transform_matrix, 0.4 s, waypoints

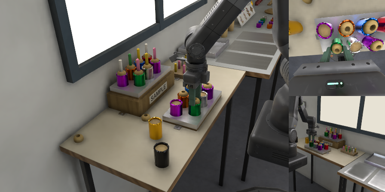R 381 60 86, 0 0 -100, 0 -100 0, 40. Base. Camera 60 863 607, 48 -72 -50, -85 -52 -7
matrix: 1.000 0.003 0.000 0.381 0.003 -1.000 -0.001 0.060 0.000 0.001 -1.000 0.086; gripper: 0.040
base: 0.000 0.000 0.000

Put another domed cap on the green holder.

matrix: 1.000 0.002 0.003 0.381 0.002 -1.000 -0.001 0.060 0.003 0.001 -1.000 0.095
